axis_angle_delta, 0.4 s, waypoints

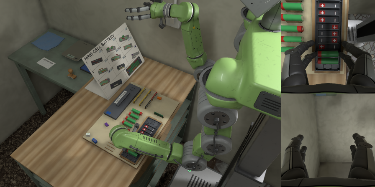R 612 -181 550, 98 0 -18, 0 100 0, 126, tips 18 -74 147, 18 74 147, -18 74 147, -18 -74 147. L 395 197 46, 0 -42 -91, -100 0 0, 72, tips 18 44 147, 18 -44 146, -18 -40 146, -18 40 147. Base. Camera 51 703 1120, 35 -57 -75, -85 -52 0

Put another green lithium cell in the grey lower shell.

right position: 0.0 0.0 0.0
left position: 0.2 0.0 2.1; rotation: 0.24 -0.38 -0.89 3.4; gripper: 7.6; thumb: 0.0 0.3 0.0; index: 0.0 -0.3 0.0; middle: 0.0 -0.6 0.0; ring: 0.0 0.6 0.0
base: 0.0 0.0 0.0
